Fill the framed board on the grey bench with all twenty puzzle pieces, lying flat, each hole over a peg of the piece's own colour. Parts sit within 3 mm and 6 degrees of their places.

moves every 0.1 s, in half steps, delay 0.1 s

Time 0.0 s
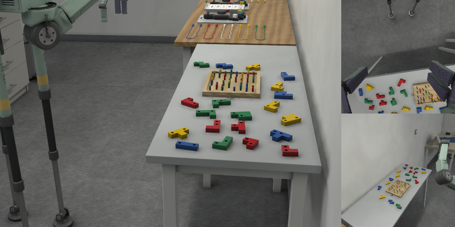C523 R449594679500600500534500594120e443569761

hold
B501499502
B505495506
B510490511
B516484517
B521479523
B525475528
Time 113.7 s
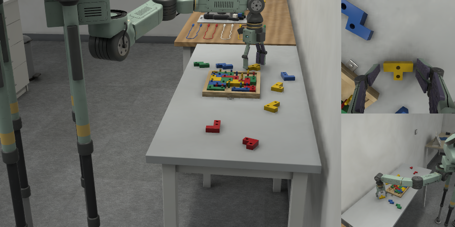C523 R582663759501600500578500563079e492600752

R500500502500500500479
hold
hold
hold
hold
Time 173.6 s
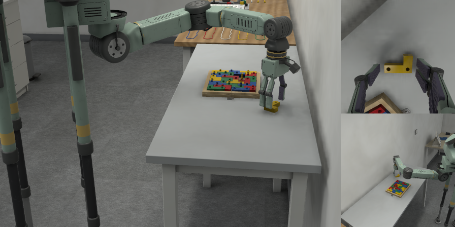C523 R583662650500600500429500430079e523602718

hold
R500502500
R500500500498500500480
hold
hold
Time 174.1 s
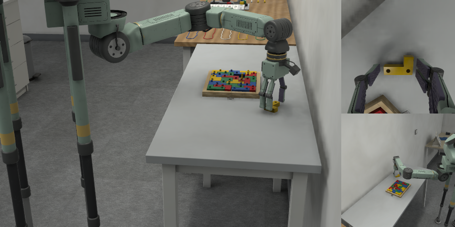C523 R583663650500600500429500430079e524603719

hold
hold
hold
R500498500
R500480500502500500494
R500466500
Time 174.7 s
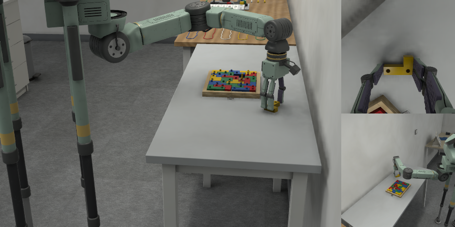C523 R583662650500600499429500430064e523603719

R498472500500500500500
hold
R500500500
hold
hold
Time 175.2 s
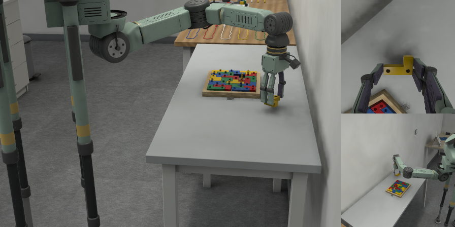C523 R583658650500600500429500430064e523601718

hold
R497492509500508500500
R495484519500520500500
R490468536500540500500
R485460553500558500500
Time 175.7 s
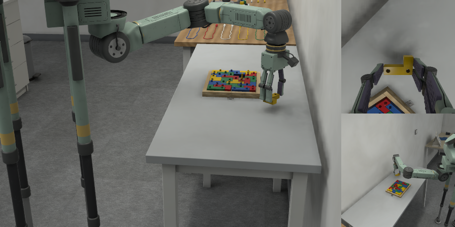C523 R582655653500600500422500437064e522600720

R479470566500574500500
R478486575500582502500
R477496577500586502500e466520552
R476500575500586502500
R476500575500586500500
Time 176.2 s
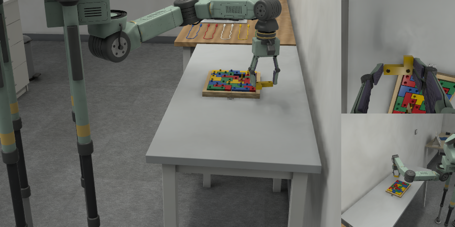C523 R577650671500600500400500503064e514601732

R478500575500584500500
R478500575502584500500
R477500577502586500500
R476500575500584500500e448484539
R476500575500586502500e448486537
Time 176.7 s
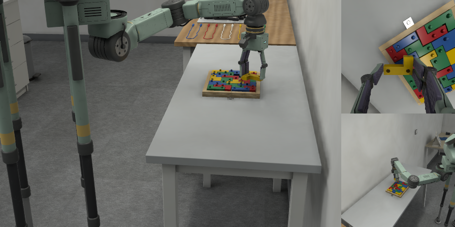C523 R570650691500600500430500572064e502605745

R476500575500586502500e451502535
R478504575500586500500
R480508570500580500500
R482510562502570500500
R487508543502548500500
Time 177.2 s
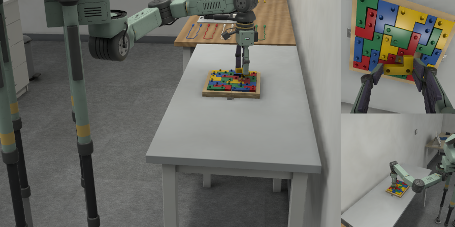C523 R564651710500600499498501600064e489606755

R492508526500530500500
R496504511500514500500
hold
hold
hold
hold
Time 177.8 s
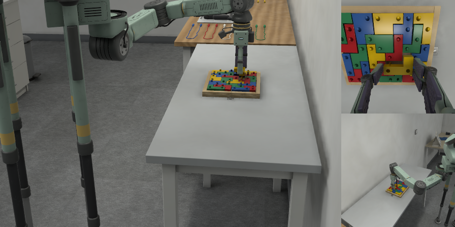C523 R563652715500600500517500598064e484608757

R500504500500502502500
R500510500
R500512500502500502500
R500512500
R500510500
R500510500
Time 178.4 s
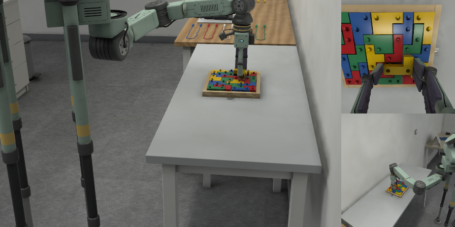C523 R563654715499600501518499598064e485608757

R500508500
R500506500500500500510
R500502500500500500504
hold
hold
